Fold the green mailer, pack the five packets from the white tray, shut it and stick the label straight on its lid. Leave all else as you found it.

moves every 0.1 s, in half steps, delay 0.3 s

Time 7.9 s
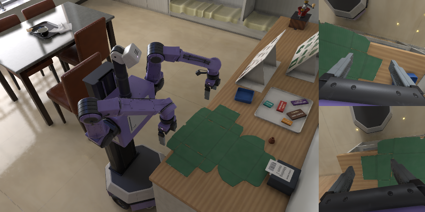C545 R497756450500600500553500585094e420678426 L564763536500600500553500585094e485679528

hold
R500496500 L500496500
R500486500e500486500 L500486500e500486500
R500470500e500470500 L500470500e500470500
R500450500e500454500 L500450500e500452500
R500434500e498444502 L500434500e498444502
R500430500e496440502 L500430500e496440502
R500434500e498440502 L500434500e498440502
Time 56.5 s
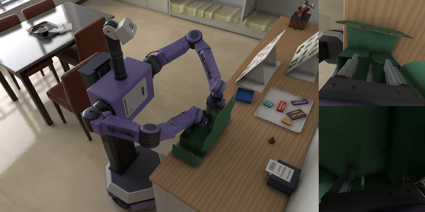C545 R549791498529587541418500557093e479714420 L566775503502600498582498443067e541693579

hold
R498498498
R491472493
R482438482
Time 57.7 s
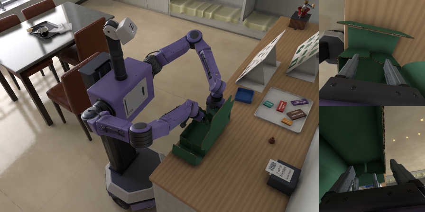C545 R542769489530587540423498564092e472700409 L566775503501600499582498442066e541693579

R451490381514596543500
R451492381514596543500
R451492381516596544500
R449492383516596544500e426458471
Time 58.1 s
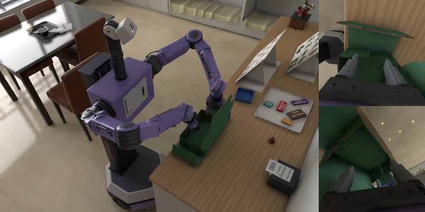C545 R534765472530590533460481590092e461689401 L566775503501600499582498442066e541693579

R451494385514596542500e428466473
R454512393512588539500
R460534408511578535500
R474562437508554527500
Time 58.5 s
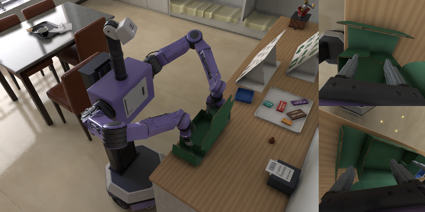C545 R526763454525593527512470594092e450681396 L566775503501600499582498442066e541693579

R489578467504532516500
R499566488
hold
hold
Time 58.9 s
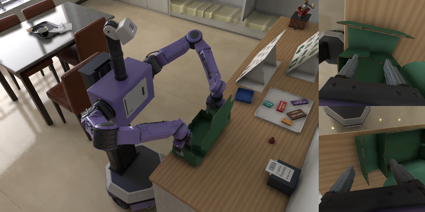C545 R519768441519595524552470580092e443679393 L566775503501600499582498442066e541693579

hold
hold
hold
hold
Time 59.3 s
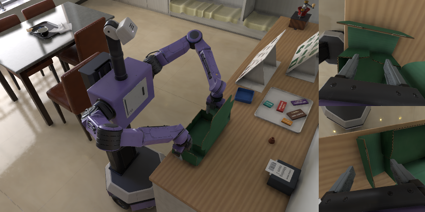C545 R519774440517596524555471578092e446681393 L566775503501600499582498442066e541693579

hold
R508504499
R510506499
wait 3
R506502501
hold
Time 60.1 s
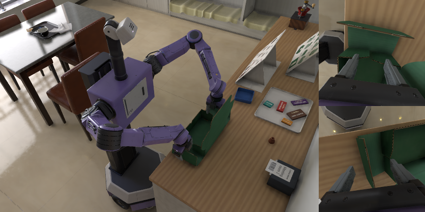C545 R519775440517596523555471578092e446681393 L566775503501600499582498442066e541693579

hold
R518504518
R531506535e534506519
R534516539493500505500
R527530531489500509500
R513554509485500513500
R501574494485500511500
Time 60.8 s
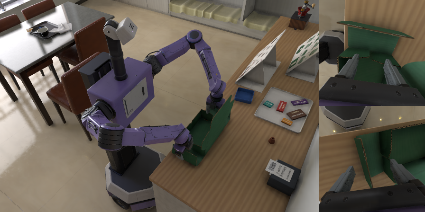C545 R521775442518596523555471578092e448681394 L566775503501600499582498442066e541693579

R499578492493500505500
R504568498504500496500e515536491
R511542507513500491500
R513516513515500489500
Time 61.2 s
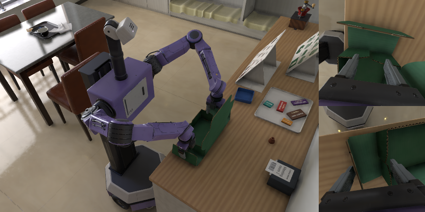C545 R523781445513598517556479580092e456682400 L566775503501600499582498442066e541693579

R515496513511500493500
R517478516
R522456524
R529442533
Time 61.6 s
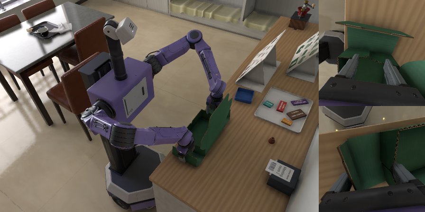C545 R523787446516596521555473579093e457686398 L566775504501600499582499443066e541693579

R536442544
R541446552e514486521
R541454552
R543460554
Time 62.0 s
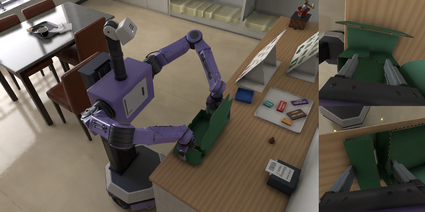C545 R525783447516596522555473579094e456684399 L566775503501600500582499443068e541693579

R545472556
R543484554502500500500
R532492541
hold
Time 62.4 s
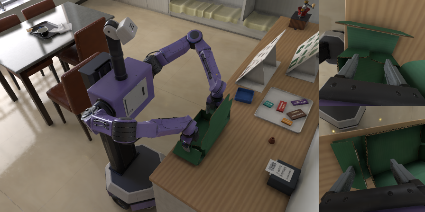C545 R530775455517596523555471578092e459682403 L566775503501600500582499443068e541693579

hold
hold
hold
hold
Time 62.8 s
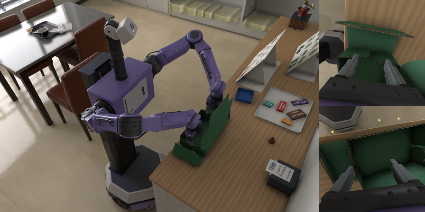C545 R535772462517596523555471578092e463682408 L566775503501600499582499443067e541693579

R504482498
R502458496
R495432486e467474485
R485422470e452470473
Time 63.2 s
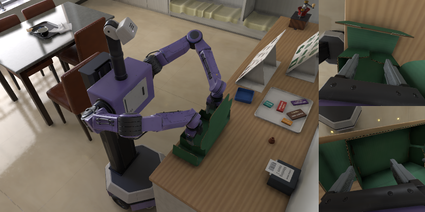C545 R535772462517596524555471578092e464682408 L566775503501600499582499443067e541693579

R465434441e432474453
R446454415e415480438
R432474395e402490427
R428494393e402502427
